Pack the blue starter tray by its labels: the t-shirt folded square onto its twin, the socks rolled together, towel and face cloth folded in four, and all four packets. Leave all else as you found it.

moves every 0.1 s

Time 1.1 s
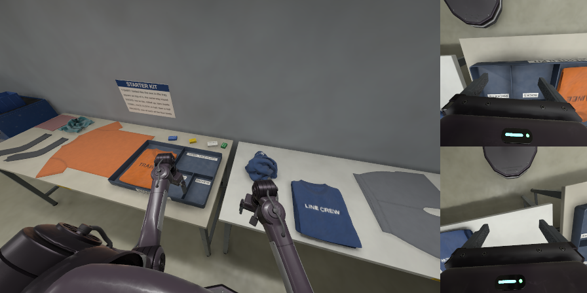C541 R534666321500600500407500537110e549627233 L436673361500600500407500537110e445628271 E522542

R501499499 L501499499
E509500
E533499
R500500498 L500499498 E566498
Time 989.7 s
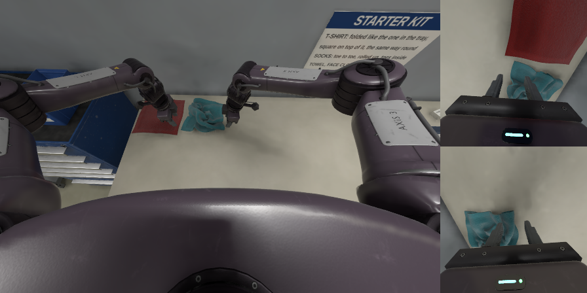C563 R504652363484598514503514401047e571555313 L440650364510599514496487599047e393554297 E500563

R464504492499497499493 L504508509498500499500
R463506493499497500500 L505511509498500499500
R466508493498497500500 L505512508497500499495
R469510494 L505513507
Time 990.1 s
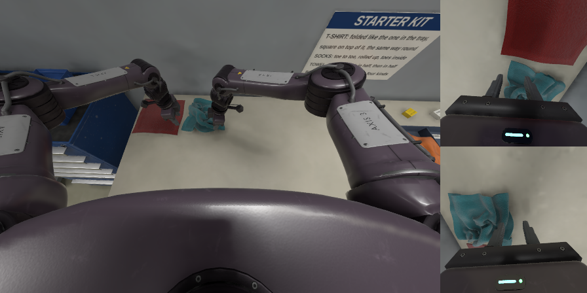C563 R488656361485598510508512401040e557558314 L442655368512599510496491599047e399556301 E500563

R474511496499498500495 L505515507498500500500
R479512497499497500500 L505516505497501499500
R483511498499497500500 L504515504
R490508498e482513495 L503509502499500500500
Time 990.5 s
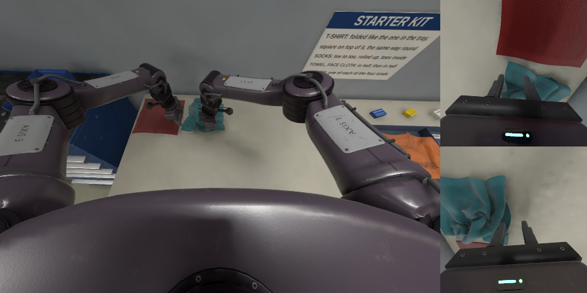C563 R478661360485599508512510401035e545562313 L443663371513599506497494600042e406560304 E500563

Re494518495 L502502499
Re500520495
Re500521494 L501499498
Re498520493
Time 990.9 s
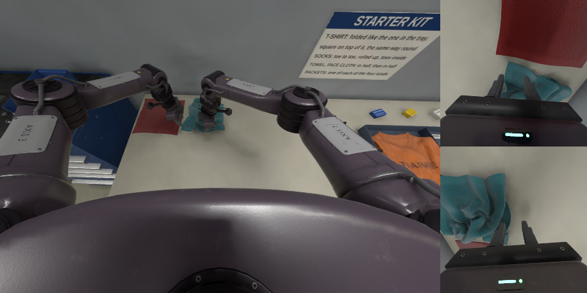C563 R478661360485598508511510401035e545571311 L443663371512599506496494600042e407561305 E500563

Re496519493
Re496518493
Re496518492
Re495516492
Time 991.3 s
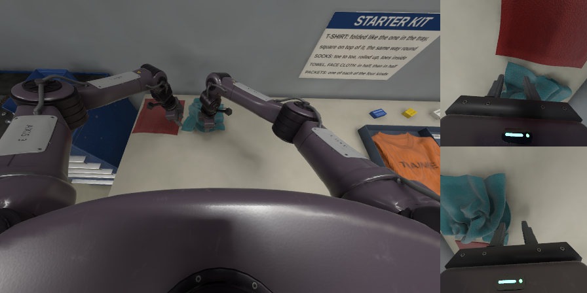C563 R478661360485598508511510401035e545579308 L443663371512599506496494600042e407561305 E500563

Re494515492
Re493515491
R501499498e493515490
Re493515490
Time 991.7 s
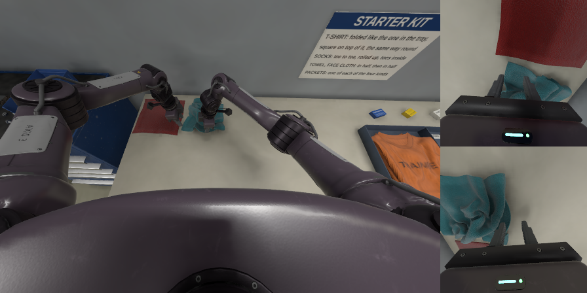C563 R478662360485598508512510401035e544587304 L443663371512599506496494600042e407561305 E500563

Re492514490
Re491514490
Re491513489
Re491513488
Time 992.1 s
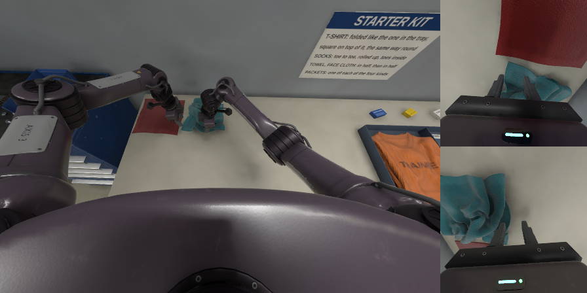C563 R478661360485598508511510401035e541594298 L443663371512599506496494600042e407561305 E500563

R500500499e491511489 L501500499
R497508499500499500500e492504495 L502508500
R493515501e491496501 L503517501499500500500
R492523505 L504523502
